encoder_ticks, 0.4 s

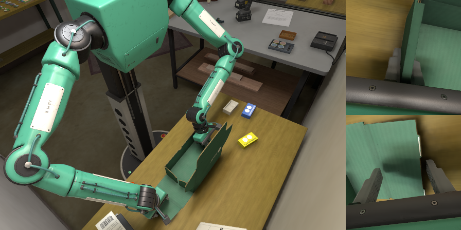R joints 54 60 -101 90 82 -41 30, 464 -373 884, 0 24 -97, 0 -97 -24, 70. L joints 49 16 -103 91 22 -71 96, 478 -4 882, 41 0 -91, 1 -100 0, 9. Torso joints 907. Base. Camera 758 -548 1843, -45 48 -76, 79 61 -8
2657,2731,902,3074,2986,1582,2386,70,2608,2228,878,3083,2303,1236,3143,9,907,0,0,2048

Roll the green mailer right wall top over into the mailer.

2657,2750,930,3102,3056,1580,2337,70,2599,2223,875,3062,2290,1251,3151,0,906,0,0,2048
